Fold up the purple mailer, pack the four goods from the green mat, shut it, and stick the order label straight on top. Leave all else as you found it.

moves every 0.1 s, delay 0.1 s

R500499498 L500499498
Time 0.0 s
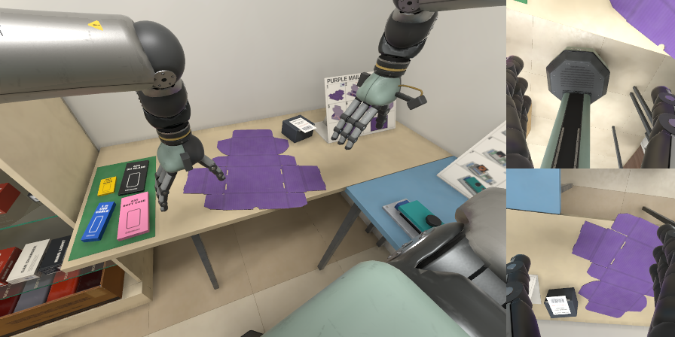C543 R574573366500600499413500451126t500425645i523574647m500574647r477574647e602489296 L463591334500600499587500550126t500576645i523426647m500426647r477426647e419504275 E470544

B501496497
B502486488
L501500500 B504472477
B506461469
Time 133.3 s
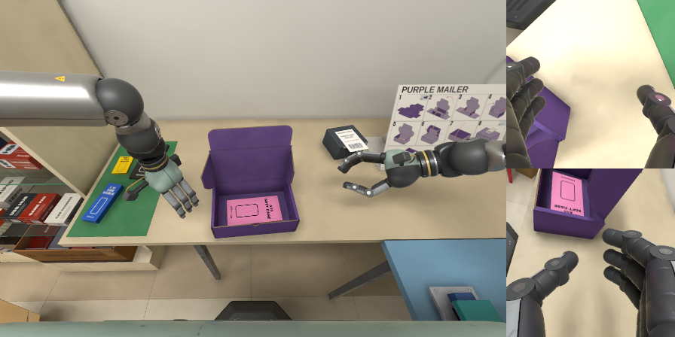C550 R564604334418553518493458590026t500478645i523521647m500521647r477521647e646550246 L438623337501600499417501556099t500560645i523442647m500442647r477443646e382525298 E500550

L466506542501487501500
L465507542501486501500
L467506541501487500500e508504509
L466506541501487500500
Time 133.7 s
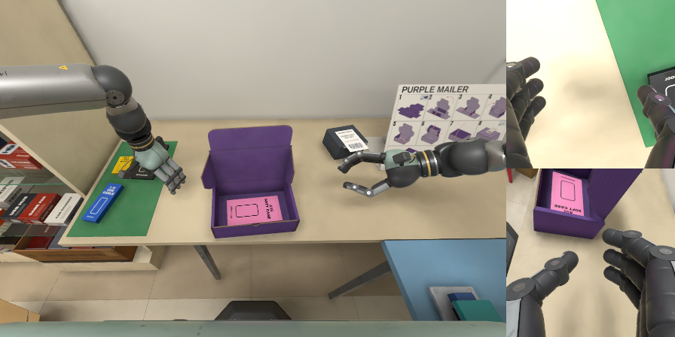C550 R564604334418553518493458590026t500478645i523521647m500521647r477521647e646550246 L425626353500600499408501540099t500560645i523442647m500442647r477443646e384528300 E500550

L466505542501486500500
L465506542501486500500
L466507541501487501500
L466507542501486501500
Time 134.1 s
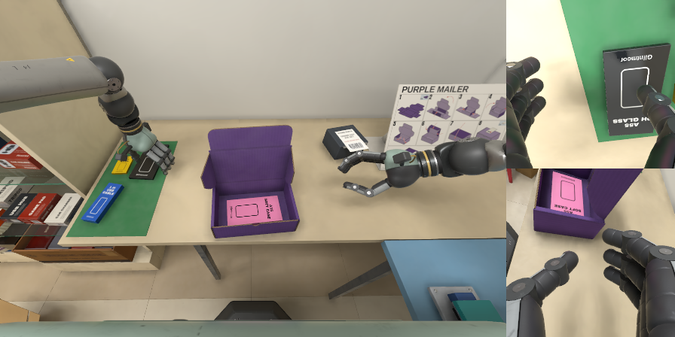C550 R564604334418554518493458590026t500478645i523521647m500521647r477521647e646550246 L410629372501600500402501521099t500560645i523442647m500442647r477443646e391532307 E500550

L470506539500487500500e536513526
L480503524501492500500
L494499508
hold
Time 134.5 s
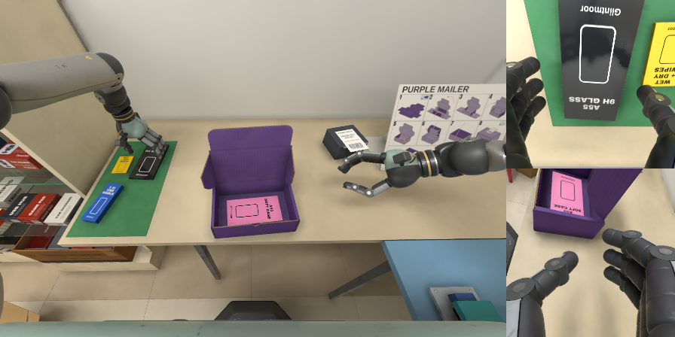C550 R564604334418554518493458591026t500478645i523521647m500521647r477521647e646550245 L399631385501600500400501506099t500560645i523442647m500442647r477443646e400535313 E500550

hold
L500512498t500499500i500501500m500501500
L500525499e504520505
L499525499e505520505
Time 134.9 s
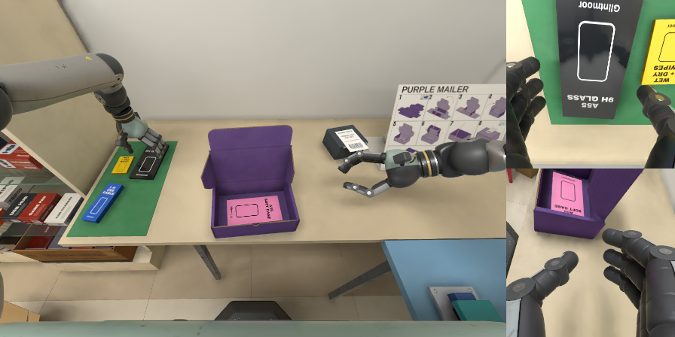C550 R564604334418553518493458590026t500478645i523521647m500521647r477521647e646550246 L400635385500600500400500506099t500559645i523442647m500443647r477443646e400539314 E500550

L500517499e502515503
L500511498
L500510497t500499500i500502500m500501500r500502500
L500506499t500496500i500505500m500505500r500506500
